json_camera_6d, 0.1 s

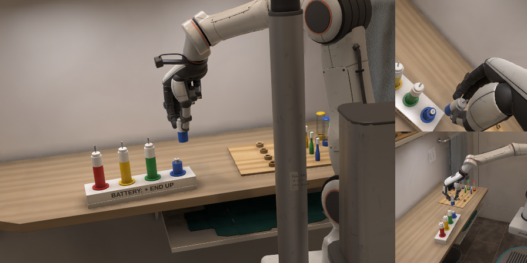R -43 -25 1538, 9 94 32, -43 -25 87, 19, tips 21 47 176, 33 87 178, 9 87 178, -14 61 79, -31 59 72. Camera 639, -8 -95 -31
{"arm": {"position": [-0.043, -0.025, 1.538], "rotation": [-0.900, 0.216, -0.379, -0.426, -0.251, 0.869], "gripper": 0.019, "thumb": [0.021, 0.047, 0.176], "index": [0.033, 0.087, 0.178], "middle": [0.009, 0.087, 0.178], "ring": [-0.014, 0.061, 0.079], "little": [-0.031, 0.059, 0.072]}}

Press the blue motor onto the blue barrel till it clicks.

{"arm": {"position": [-0.064, -0.002, 1.532], "rotation": [-0.885, 0.214, -0.413, -0.458, -0.244, 0.855], "gripper": 0.005, "thumb": [0.022, 0.057, 0.174], "index": [0.032, 0.082, 0.176], "middle": [0.009, 0.081, 0.176], "ring": [-0.014, 0.062, 0.079], "little": [-0.030, 0.059, 0.072]}}
